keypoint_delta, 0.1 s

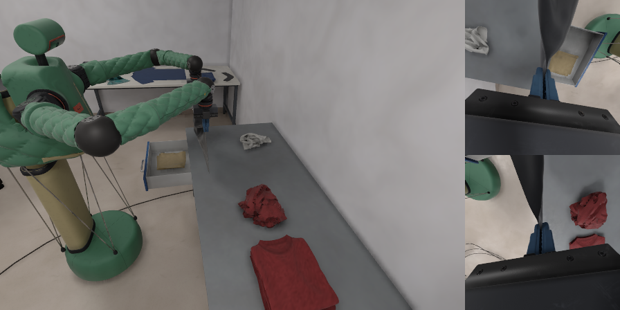R -98 572 1002, 1 100 0, 98 -1 22, 2. L -187 576 1384, 3 100 0, -98 3 -22, 2. Base. Camera 1814, 3 58 81, 100 -5 0

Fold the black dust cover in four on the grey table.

R490523494518499505509498503 L502525497519500504510498502
